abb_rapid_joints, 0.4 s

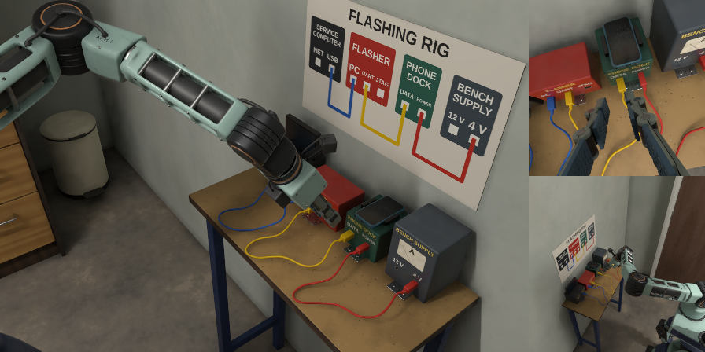R joints -39 75 -76 102 -66 -64 -81, 679 -61 126, 56 8 -82, 14 -99 0, 26. Torso joints 390. Camera 244 -634 745, 37 71 -60, 88 -47 0
MoveAbsJ [-38.5,75.1,-75.9,102.2,-66.4,-64.3,-81.3], vmax, fine, tool0;
g_MoveTo 25.9;
Set_torso [390.0];

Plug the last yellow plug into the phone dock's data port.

MoveAbsJ [-50.2,65.3,-86.4,119.0,-70.5,-68.5,-86.1], vmax, fine, tool0;
g_MoveTo 69.0;
Set_torso [390.9];
